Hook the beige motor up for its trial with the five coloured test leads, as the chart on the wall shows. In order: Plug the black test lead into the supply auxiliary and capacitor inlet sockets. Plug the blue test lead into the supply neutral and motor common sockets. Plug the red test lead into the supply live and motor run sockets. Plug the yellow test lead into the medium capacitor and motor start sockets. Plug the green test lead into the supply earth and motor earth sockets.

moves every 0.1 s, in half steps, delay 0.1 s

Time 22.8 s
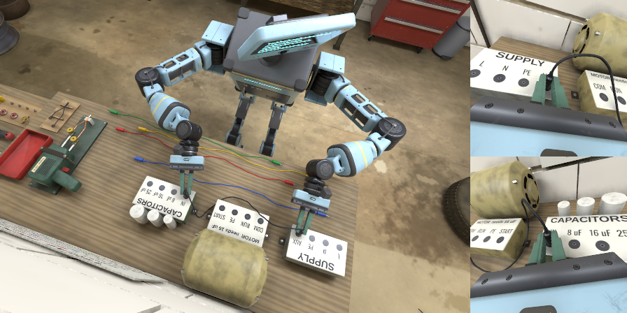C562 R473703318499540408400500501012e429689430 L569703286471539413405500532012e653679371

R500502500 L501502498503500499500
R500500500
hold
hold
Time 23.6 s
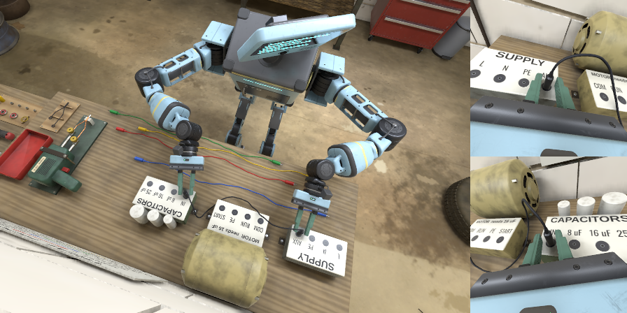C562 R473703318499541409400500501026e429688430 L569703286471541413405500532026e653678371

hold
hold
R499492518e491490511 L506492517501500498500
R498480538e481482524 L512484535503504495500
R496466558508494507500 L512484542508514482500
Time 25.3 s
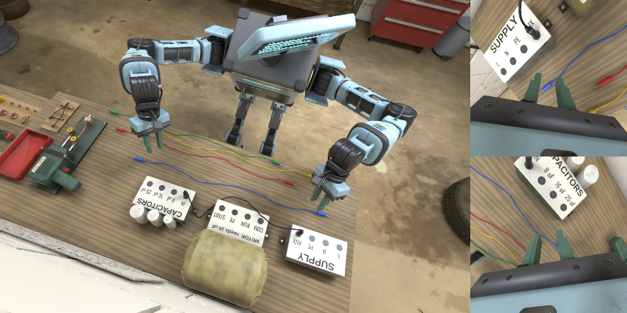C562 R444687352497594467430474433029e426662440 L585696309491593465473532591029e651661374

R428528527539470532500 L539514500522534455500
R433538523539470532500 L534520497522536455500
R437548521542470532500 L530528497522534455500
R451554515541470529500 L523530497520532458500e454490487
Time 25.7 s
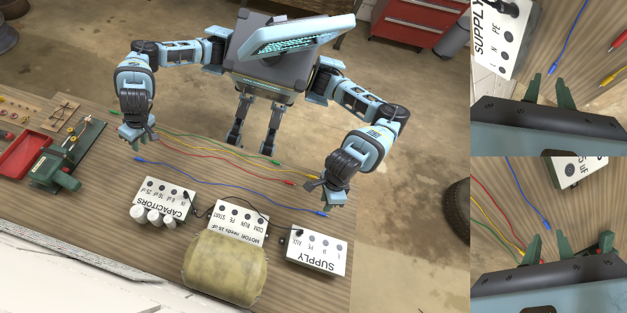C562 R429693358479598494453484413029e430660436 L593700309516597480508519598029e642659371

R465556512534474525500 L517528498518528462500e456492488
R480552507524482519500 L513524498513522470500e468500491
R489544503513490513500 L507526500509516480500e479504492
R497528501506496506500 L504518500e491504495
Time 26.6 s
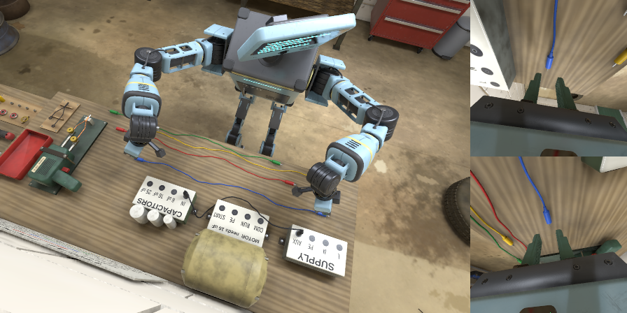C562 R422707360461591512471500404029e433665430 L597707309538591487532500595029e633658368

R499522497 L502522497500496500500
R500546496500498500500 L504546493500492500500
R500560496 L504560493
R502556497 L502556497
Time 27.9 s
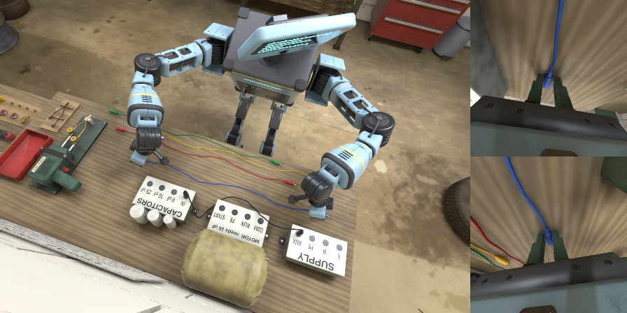C562 R422722360461591511472500404013e431672430 L597722308539591489528500596014e633665366

hold
R498504496
hold
hold
R499482497 L499494495499498502500
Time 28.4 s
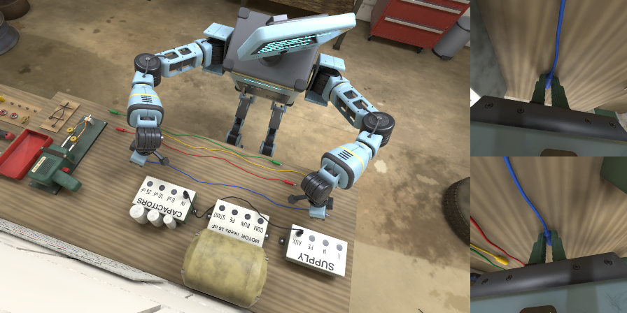C562 R422722360461591511472500404012e431672429 L597722308539591489528500596012e633665366

R502456497 L499480495497496505500
R511422497497502498500 L499466497492490514500
R520400498492506493500 L497462501490484522500
R537386492483512485500e520444502 L496464500485478529500
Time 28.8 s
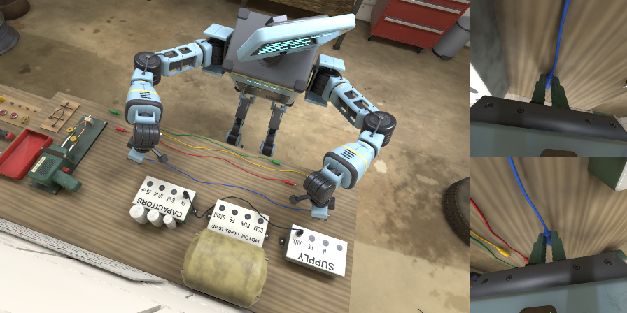C562 R423713359462592511472499404012e432668430 L597718307535593488524504597012e635664366

R553388485475518479500 L495468497483476532500
R571392479470522473500 L495468497482474534500
R584402475468522472500 L495466497481474535500e545490522
R596414471468522472500 L494466494481474535500e543496521
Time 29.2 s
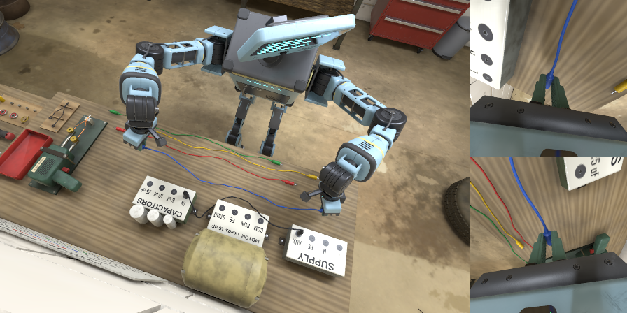C562 R434689356477597498459488410012e436657430 L596711307516597481504519598012e643663370

R607426468468522472500 L496466495483474536500e543502521
R615440463470524473500 L497466494484474535500e542504523
R620452457468524472500 L498464492481474535500e541506522
R624464455468522472500 L497466489481474535500
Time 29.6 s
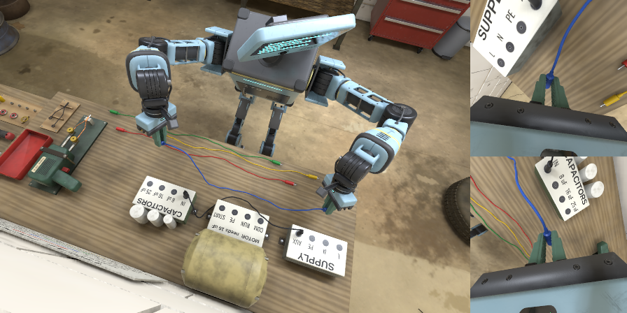C562 R457672349495597477440479423012e441651429 L595703305496595469478529593012e653662375

R624476455468522472500 L499466486482474534500
R623488449468522472500 L501468479482474534500
R623496445468522472500 L501472475481474535500
R622508442468524472500 L500482468481472535500
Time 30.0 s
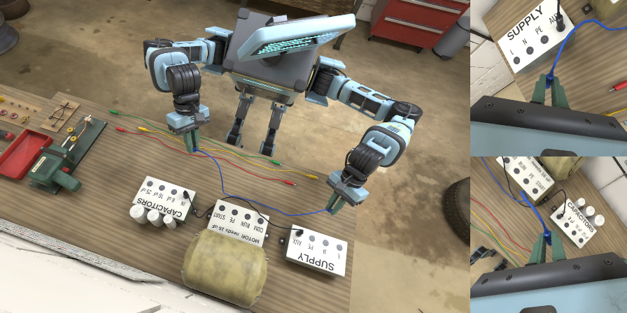C562 R484666339508588454424476440012e446650425 L595695302480586454451532581012e661665379

R619516440466524471500 L498492464481472535500
R611526438466522471500 L496500463482474534500
R604536434467522473500 L495506462482474534500
R597546430467524473500e547526463 L494508464481474535500
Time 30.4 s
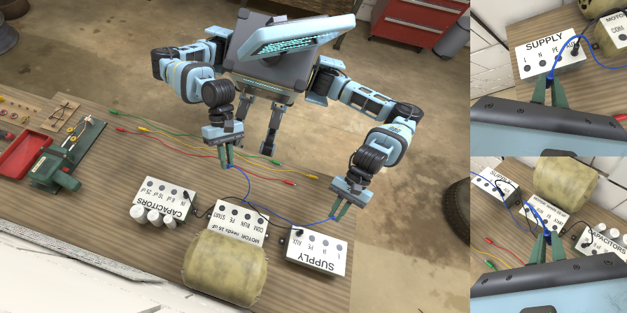C562 R510669326515572432410482460012e454654418 L595693295470572437428526564012e665669382

R590556426465524472500 L495510465481474535500
R577568425467522473500 L494510466481474535500
R561574424470520476500 L492510467482474534500
R541572431480514483500 L492510470485478529500
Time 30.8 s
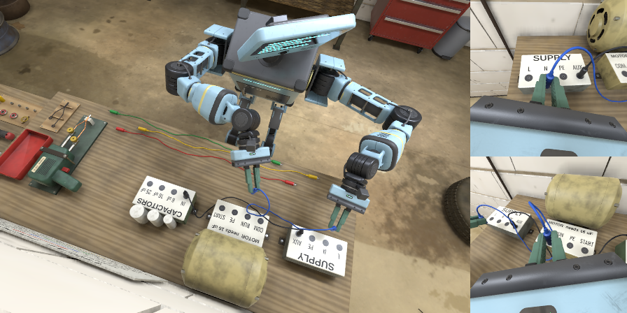C562 R530681310515550415402494480012e466662409 L594695287468554422412513545012e667674382

R524566444489508491500 L491508472489482523500
R510550459 L494510475491488516500
R502536473 L494512478e489500491
R499518486 L496506486e491498492
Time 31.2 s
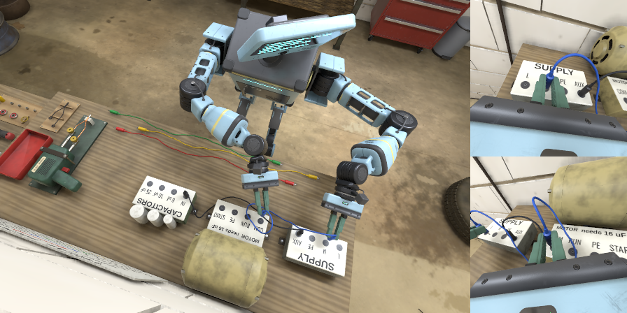C562 R537694299513541410401501486012e476674403 L592697281471541414405501532012e665678379

Le498500499
hold
R497500501
hold
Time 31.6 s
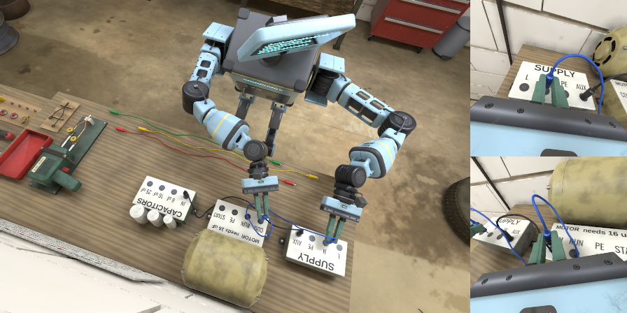C562 R538697297513541409401500487012e477675402 L592698279471541413405501532012e664678379

hold
hold
R498500499
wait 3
R500508500 L500504500
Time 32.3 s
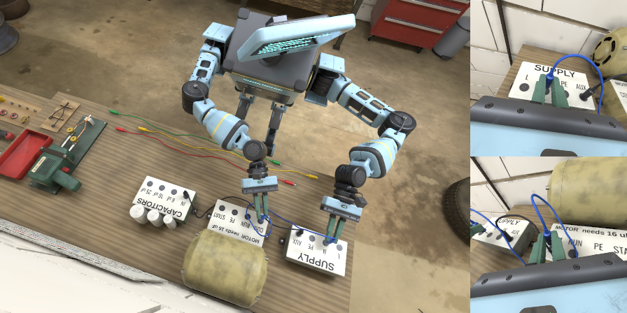C562 R537697297512541409401500487012e477675402 L592698279471541413405501532012e664678379

R500516500 L500510500
R500522500 L500514500
R500522500 L500518500
R500522500 L500520500
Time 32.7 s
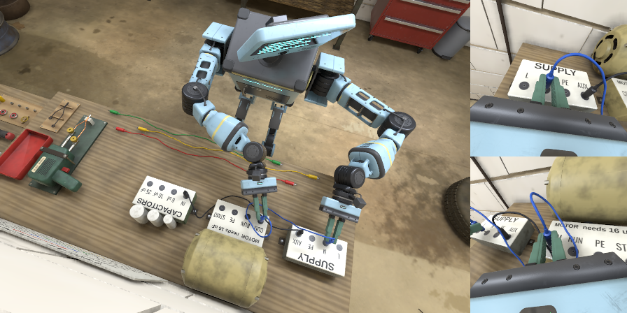C562 R537700297512540409401500487012e477677402 L592700279471541413405501532012e664679379

R498526499e501506498 L501524498
R498530499 L501530498503498499500
R499530497505500503500 L501534498505498499500
R498536496508502502500 L500540496508500498500
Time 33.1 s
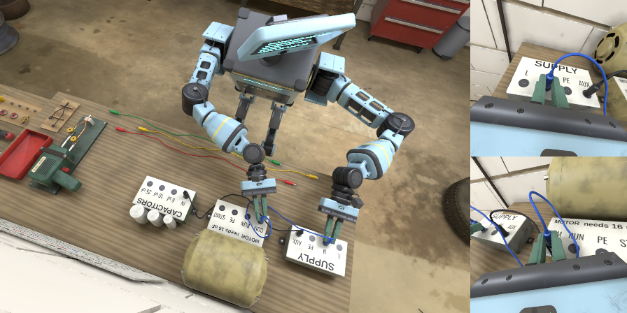C562 R537703297513539409401500486012e476679402 L591703279471539412405501531012e665680378

R498534496509502501500 L500542496
R498536496
hold
hold
R498524496506500501500 L501526498
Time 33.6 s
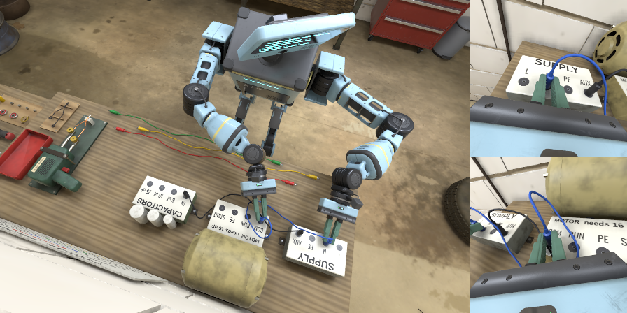C562 R537703297512539409401500486012e477679402 L592704279471539413405500532012e664681378

R499514497 L501514498505500499500
R498508499504500500500 L501508498
R498502499 L501502498
R498500499502502501500
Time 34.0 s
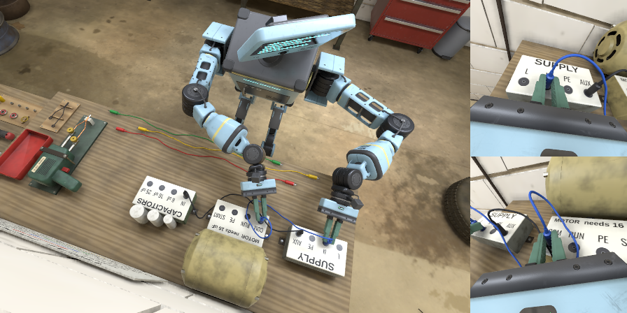C562 R537703297513540409401500486012e477679402 L591704279471540413405500532012e665681379

hold
R498500499500500500500
hold
hold
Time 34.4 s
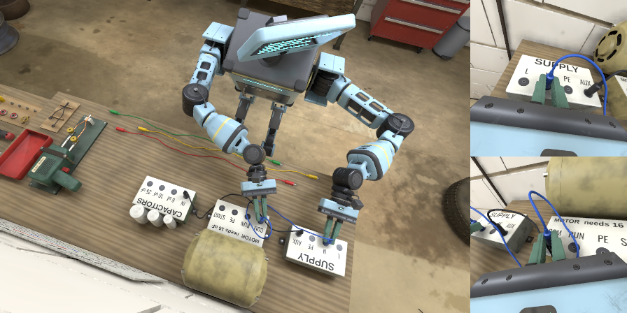C562 R537703297513540409401500486012e477679402 L591704279471541414405500532012e665681378

R498500499500500500514 L500500500498500499514
Le501494498
hold
L500500500
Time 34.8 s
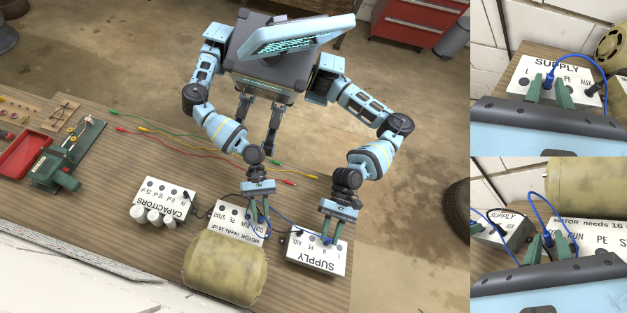C562 R537703297512540409401500487026e477679402 L592704279471540413405501532026e665680379

hold
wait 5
R502500501
hold
hold
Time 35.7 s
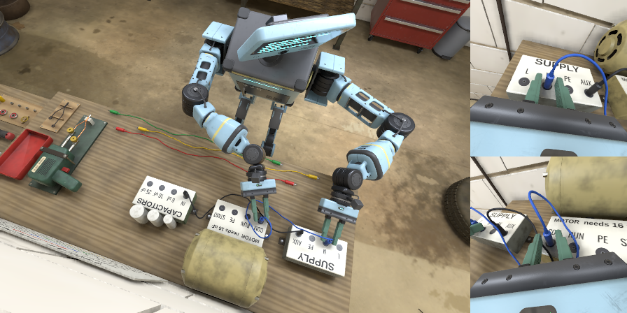C562 R537703297513540409401500486026e477679402 L592704279471540413405501532026e665680379

hold
R497490517 L503494511
R493474540 L508488526
R479450559 L512476539501500498500
R466432570502500501500e433450530 L512470551503504495500
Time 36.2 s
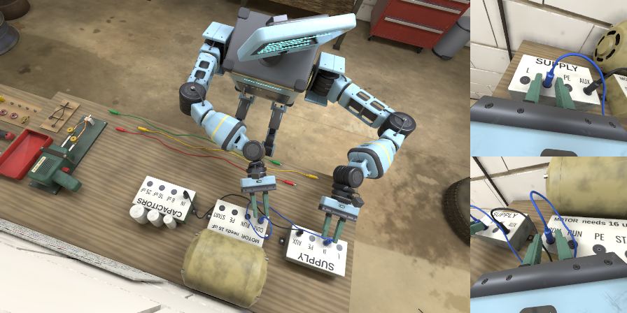C562 R537701301513540409401500486026e473677403 L592702281471540413405500532026e666680380

R448424576506496506500e423434543 L508468553509512484500
R433426579513492513503 L505470551514520473503
R418438577522486518500 L497474549518526466500
R408444573529480522500 L493474547518528466500e497464505
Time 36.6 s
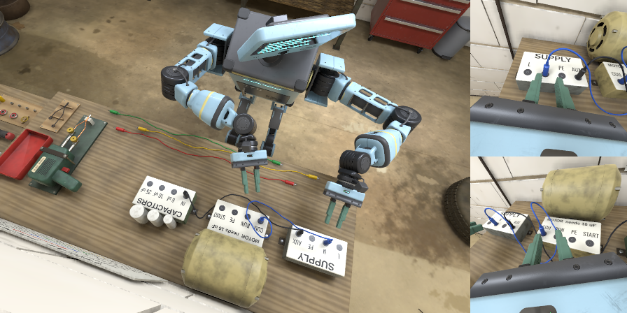C562 R526686317513545412401496484028e457664411 L594696293469549418409509540027e671677385

R401454574531478525500 L489478547516526465500
R396460573531478525500 L487478546516526465500
R392468573531478525500 L483482545519526465500e476484481
R388474571531478525500 L478482545519526465500e469482477
